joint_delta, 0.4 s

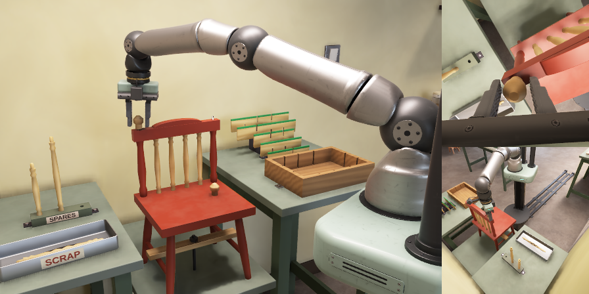R joints -11 64 -8 34 8 79 -130, 768 111 283, 8 2 -100, -69 -72 -7, 39. Torso joints 584. Base. Camera -215 820 585, 65 -70 -30, -74 -68 -1

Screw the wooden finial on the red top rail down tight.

R502507510485488511111500 B500500500
